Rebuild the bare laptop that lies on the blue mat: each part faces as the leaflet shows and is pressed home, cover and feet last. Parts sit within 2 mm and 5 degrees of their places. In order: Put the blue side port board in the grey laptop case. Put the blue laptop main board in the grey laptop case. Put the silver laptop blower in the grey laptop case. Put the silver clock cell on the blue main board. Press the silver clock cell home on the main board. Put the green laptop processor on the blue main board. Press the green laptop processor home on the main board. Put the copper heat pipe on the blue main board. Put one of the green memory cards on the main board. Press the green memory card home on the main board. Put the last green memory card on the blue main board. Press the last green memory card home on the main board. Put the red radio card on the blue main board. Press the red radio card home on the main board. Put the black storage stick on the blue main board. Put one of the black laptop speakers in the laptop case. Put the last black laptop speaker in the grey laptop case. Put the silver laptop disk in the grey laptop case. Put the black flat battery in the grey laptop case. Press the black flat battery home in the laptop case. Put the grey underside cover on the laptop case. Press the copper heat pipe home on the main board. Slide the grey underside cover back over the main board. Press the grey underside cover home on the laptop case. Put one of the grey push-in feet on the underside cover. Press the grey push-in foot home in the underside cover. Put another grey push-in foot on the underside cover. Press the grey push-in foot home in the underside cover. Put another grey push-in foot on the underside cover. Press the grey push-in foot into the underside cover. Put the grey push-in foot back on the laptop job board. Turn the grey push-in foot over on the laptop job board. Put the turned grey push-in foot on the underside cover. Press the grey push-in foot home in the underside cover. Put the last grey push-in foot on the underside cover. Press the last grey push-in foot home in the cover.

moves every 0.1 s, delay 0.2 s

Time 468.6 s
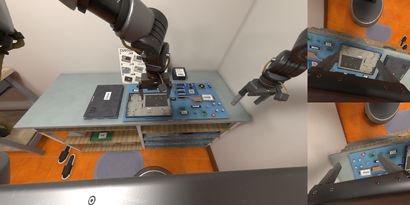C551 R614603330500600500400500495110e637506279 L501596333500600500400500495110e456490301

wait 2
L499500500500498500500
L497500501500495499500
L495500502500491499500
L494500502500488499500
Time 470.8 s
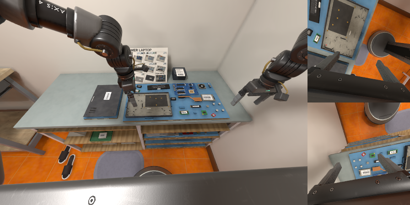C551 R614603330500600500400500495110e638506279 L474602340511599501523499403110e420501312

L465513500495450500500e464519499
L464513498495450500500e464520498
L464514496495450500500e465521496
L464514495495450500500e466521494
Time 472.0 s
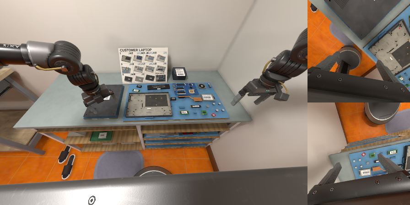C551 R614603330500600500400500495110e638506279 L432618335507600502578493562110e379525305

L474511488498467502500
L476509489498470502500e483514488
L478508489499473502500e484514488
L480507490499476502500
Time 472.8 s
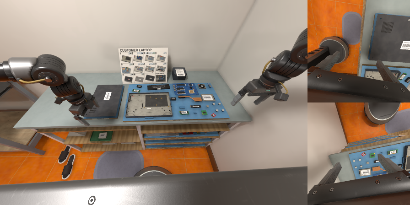C551 R614603330500600500400500495110e638506279 L414626326501600501508499600110e366536296

L495503496500493501500
L497501498
L499500499500499500500
hold
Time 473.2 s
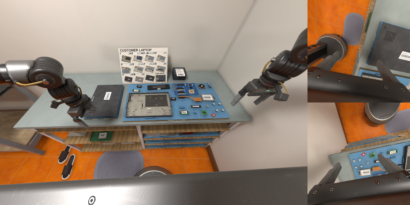C551 R614603330500600500400500495110e638506279 L411627324500600500495500600110e364537294

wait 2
R500498500 L500499500
R500493500e500494500 L500494500e499497500
R500486500e500486500 L500486500e499489500
R499478500e500479500 L500478500e499480500
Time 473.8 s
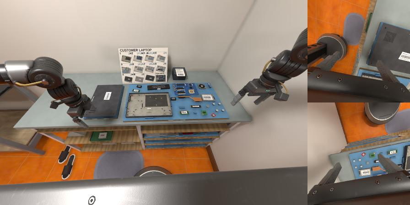C551 R614603330500600500400500495110e638506279 L410627324500600500495500600110e363537293

R500473499e499475499 L499472500e500475499
R500472499e499474498 L500472500e500474499
R500476500e500476499 L500476500e500477500
R499478500e500478500 L500478500e500478500
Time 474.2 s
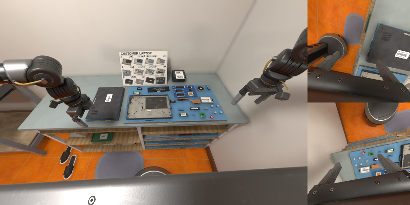C551 R614602330500600500400500495110e637507279 L410626324500600500495500600110e363538293

R500479501e500479500 L500479500e500479500
R500478500e500479500 L500479500e500478500
R500478500e500478500 L500479500e500479500
R500479500e500478500 L500479500e500479500
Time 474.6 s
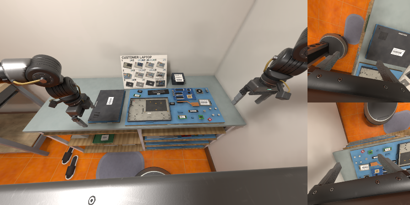C551 R614601330500600500400500495110e637506278 L410625324500600500495500600110e363538293

R500482500e500480501 L500482500e500481500
R500487500e501484502 L500488500e500484501
hold
hold
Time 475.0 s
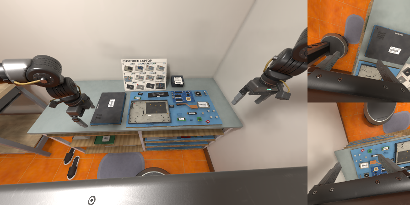C551 R614602330500600500400500495110e637506279 L410626325500600500495500600110e363538293

hold
hold
hold
hold
B502500504
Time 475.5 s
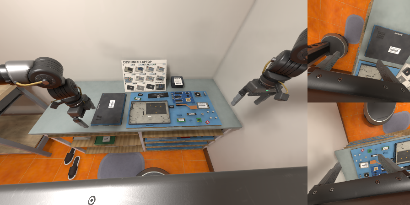C551 R614603330500600500400500495110e637506279 L410627324500600500495500600110e363538293

B510500515
B520501531
R497501504 L497501503 B530501547
L495504505 B538502558
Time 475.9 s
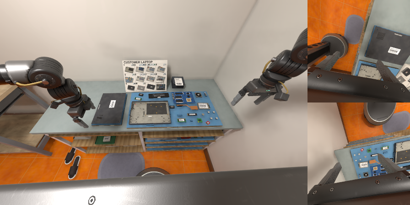C551 R614603330500600500400500495110e637506280 L410627325500600500495500600110e363538295

R492500506 L493504504 B544503567
B546503571
L491504500 B544503567
B541503563
